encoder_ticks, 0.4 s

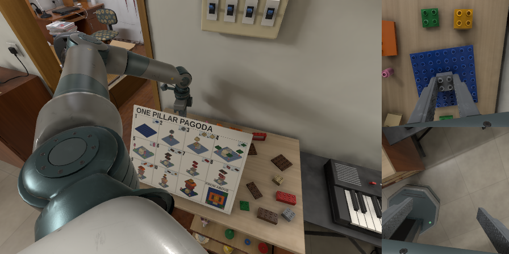R joints 102 62 -85 133 -75 97 -108, 432 -293 1104, 0 0 -100, 0 -100 0, 128. L joints 91 79 -118 92 -91 62 -36, 481 622 831, 0 0 -100, 75 66 0, 30. Torso joints 747. Base. Head 52 45. Camera 104 65 1474, 43 56 -71, 79 -61 0
3207,2749,1081,3557,1191,3156,822,128,3080,2948,703,3092,1014,2756,1641,30,747,0,0,2048,2645,2559

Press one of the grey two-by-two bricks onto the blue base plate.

3207,2746,1080,3554,1191,3156,822,128,3064,2940,699,3080,1018,2741,1638,0,746,0,0,2048,2644,2559
